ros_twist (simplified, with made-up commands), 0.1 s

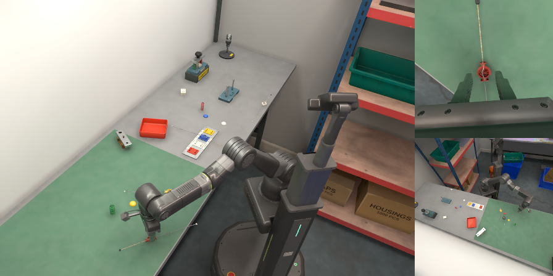R -203 654 43, 0 0 -100, 97 23 0, 40. Base. Camera -987 702 1228, 72 -22 -66, -22 -97 8

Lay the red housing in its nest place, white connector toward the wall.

twist: {linear: {x: 0.007, y: -0.014, z: -0.079}, angular: {x: 0.00, y: 0.00, z: 0.00}}
gripper: {position: 0.040}
cmd_vel: {linear: {x: 0.000, y: 0.000}, angular: {z: 0.00}}
